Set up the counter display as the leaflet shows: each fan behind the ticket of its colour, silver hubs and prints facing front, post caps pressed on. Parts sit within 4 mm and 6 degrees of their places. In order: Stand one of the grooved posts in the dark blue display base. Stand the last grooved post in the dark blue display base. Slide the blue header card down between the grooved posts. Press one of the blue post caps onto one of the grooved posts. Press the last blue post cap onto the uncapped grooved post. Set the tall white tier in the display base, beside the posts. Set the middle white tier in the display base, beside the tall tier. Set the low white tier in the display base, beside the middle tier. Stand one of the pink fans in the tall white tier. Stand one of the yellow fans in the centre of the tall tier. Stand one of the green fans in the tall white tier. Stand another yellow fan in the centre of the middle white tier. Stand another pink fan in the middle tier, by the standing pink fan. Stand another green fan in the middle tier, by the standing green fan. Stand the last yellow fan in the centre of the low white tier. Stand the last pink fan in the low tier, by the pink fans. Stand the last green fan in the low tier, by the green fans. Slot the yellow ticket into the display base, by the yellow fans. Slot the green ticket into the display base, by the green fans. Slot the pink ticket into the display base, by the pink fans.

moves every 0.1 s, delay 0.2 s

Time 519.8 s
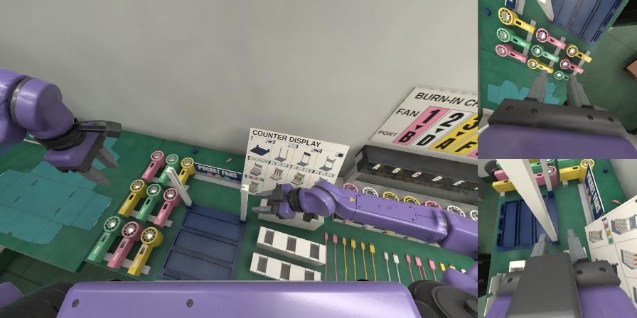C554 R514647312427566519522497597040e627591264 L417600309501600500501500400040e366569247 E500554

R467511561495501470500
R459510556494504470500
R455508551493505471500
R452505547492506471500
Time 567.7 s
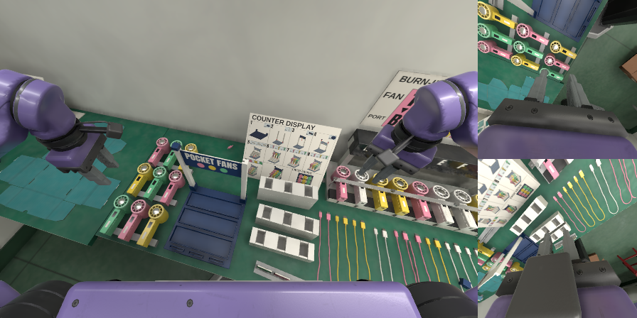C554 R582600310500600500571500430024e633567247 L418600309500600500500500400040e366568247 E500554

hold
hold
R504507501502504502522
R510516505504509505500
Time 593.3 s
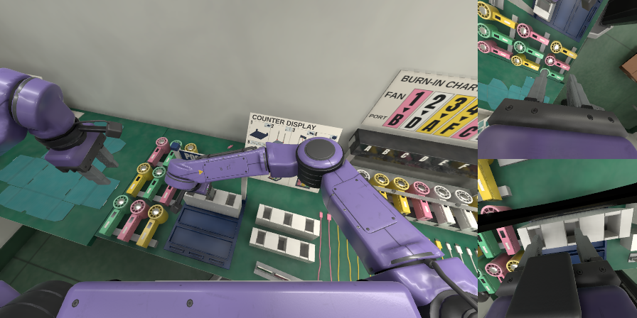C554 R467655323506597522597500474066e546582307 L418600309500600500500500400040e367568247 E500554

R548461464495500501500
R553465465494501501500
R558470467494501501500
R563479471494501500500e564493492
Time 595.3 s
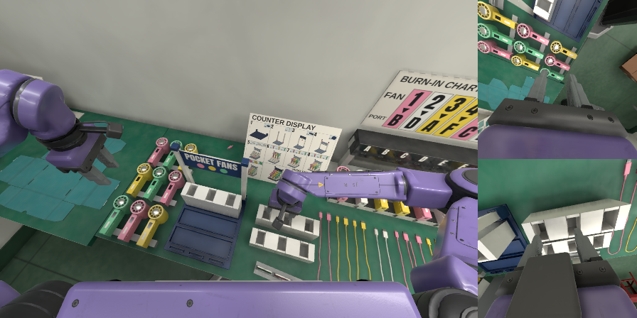C554 R536662306500600500596500472066e614582287 L418600309500600500500500400040e366568247 E500554

hold
R500504500
R500508500
R500516500
R500521501
R500525500
R500525500
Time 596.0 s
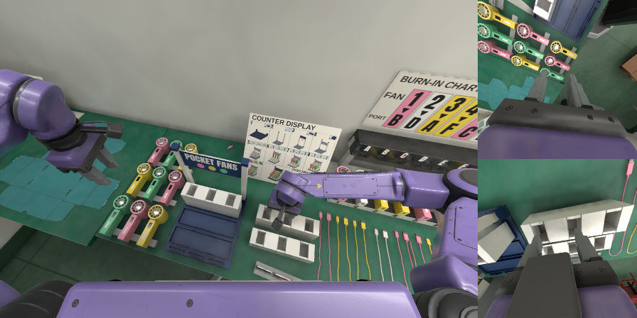C554 R536665306500600500596500472066e613583287 L418600309500600500500500400040e366568247 E500554

R500522499500500501500
R500517500
R500510500
hold
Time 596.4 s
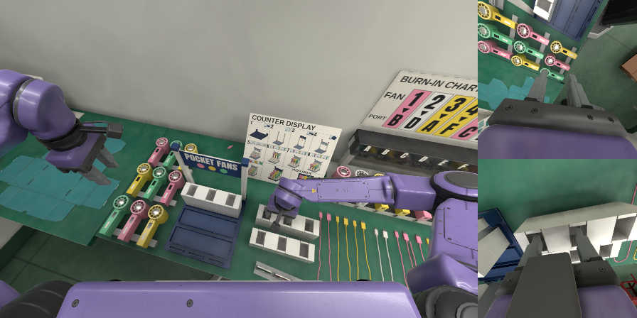C554 R536674306500600500596500472066e611588288 L418600309500600500500500400040e366568247 E500554

hold
hold
hold
R500500500500500500460
R500500500500500500460
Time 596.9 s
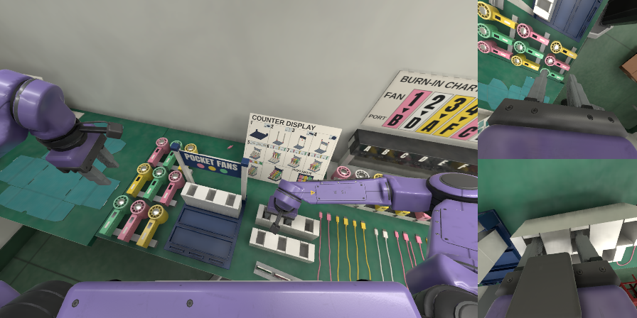C554 R536676306499600500596501472066e611588288 L418600309500600500500500400040e366568247 E500554

R500500500500500500460
R500500499500500500490
R500497500500500500490
R500493500500500500490
R499484500e503496498
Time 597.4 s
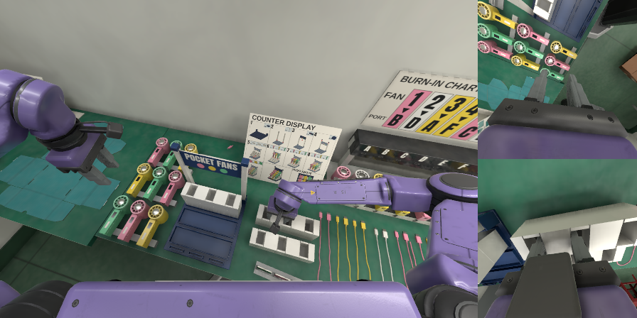C554 R536676306499600500596501472050e611588288 L418600309500600500500500400040e366568247 E500554

R496472499
R490459497501499501500
R482448496502497502500
R471442493502496504500
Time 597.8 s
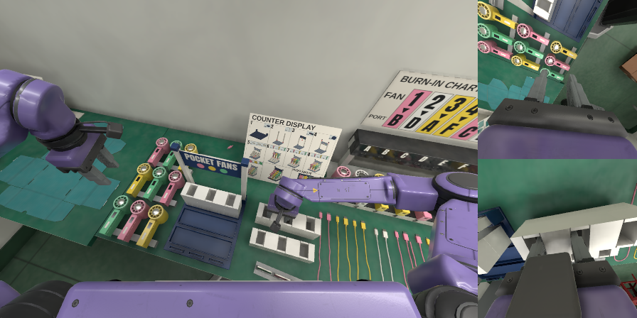C554 R535670306499600500596501472050e612587287 L418600309500600500500500400040e366568247 E500554

R462440490502495504500e484481517
R452446487502495504500e475487524
R444457485502495504500
R436472484502496503500
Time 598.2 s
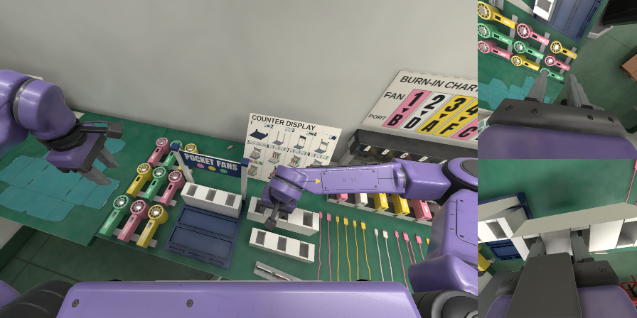C554 R525649303495600503597506476050e610579291 L418600309500600500500500400040e366568247 E500554

R431489486
R428504490
R428518495e426517523
R431528501499501499500e426524514
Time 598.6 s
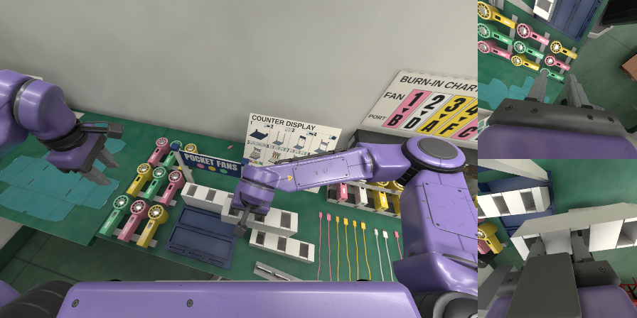C554 R502641298492600505598508481050e593577302 L418600309500600500500500400040e366568247 E500554

R434535507498502498500
R438539514498503497500
R441540520498504497500
R449539522498504496500
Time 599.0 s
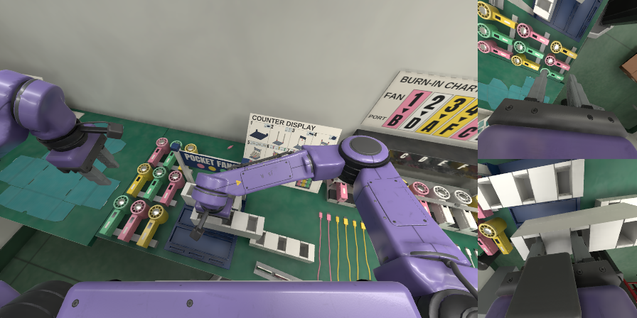C554 R475652299495600502598505479050e560585309 L418600309500600500500500400040e366568247 E500554

R460537521498503497500
R474531516499502498500
R488523510
R496514505
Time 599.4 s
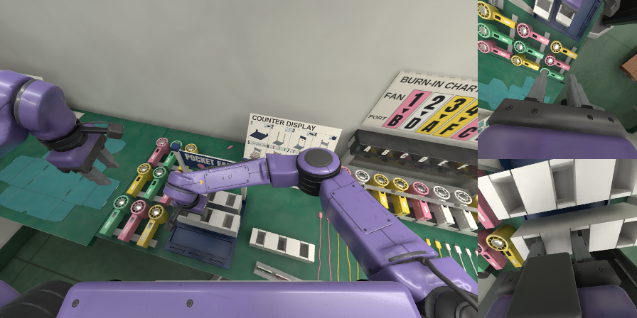C554 R460665306500600499597500475050e542592304 L418601309500600500500500400040e367568247 E500554

hold
hold
R501501501
hold
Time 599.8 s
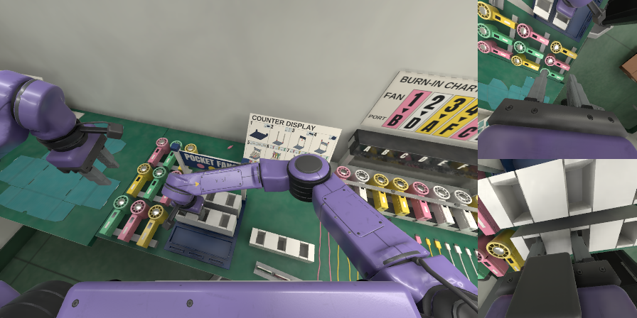C554 R458668307500600500597500474050e540593304 L418600309500600500500500400040e366568247 E500554

hold
hold
R501501500
R500504500
R500507501
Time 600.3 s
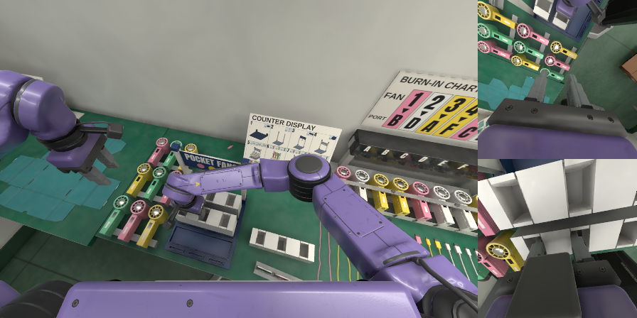C554 R459669307500600500597500474050e540593304 L418600309500600500500500400040e366568247 E500554

R500510501
R500511500
R500512500
R500510500
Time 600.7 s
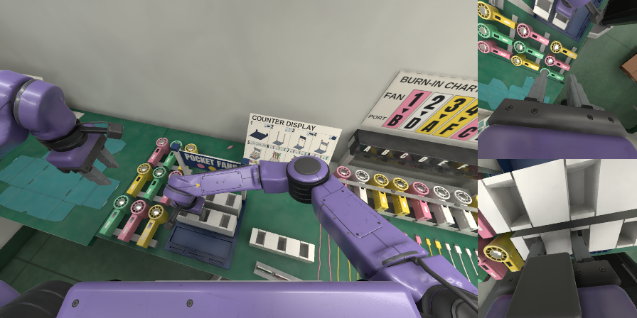C554 R459671307500600500597500474050e540595303 L418600309500600500500500400040e366568247 E500554

R501508500
hold
R501503500
hold
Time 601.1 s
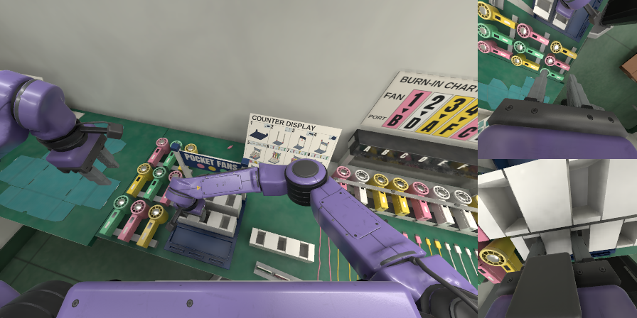C554 R458674308499600500597501474050e540597302 L418600309500600500500500400040e366568247 E500554

hold
hold
R501503500500500500514 L500500500500500500526
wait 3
R501497500
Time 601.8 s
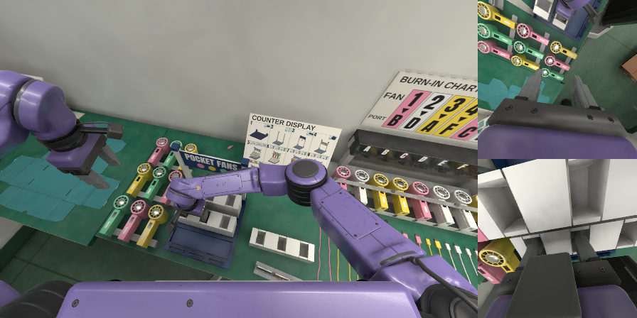C554 R459675307499600500597501475064e540597302 L418600309500600500500500400066e366568247 E500554

R500492500
R500485500
R501478500
R505473500e509488507
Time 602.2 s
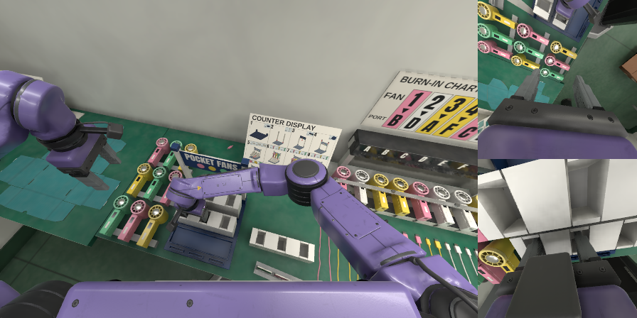C554 R459674308499600500597501474064e540596302 L418600309500600500500500400066e366568247 E500554

R512469500500501500500e516486509
R524464500500503500500e526484511
R535457501500505500500
R545453501500506499500 L505500499500499500500
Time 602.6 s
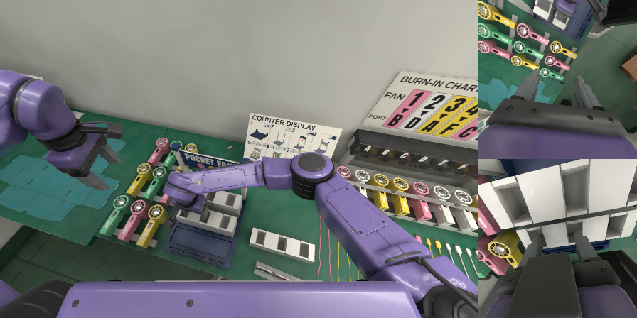C554 R460665307499600500597501474064e543592305 L418600309500600500500500400066e367568247 E500554

R551451501499506499500 L513502497499496500500
R555452500499506499500 L527504494498491501500
R557454500499507499500 L543507491497485501500
R560458500499508499500 L557510489497481502500
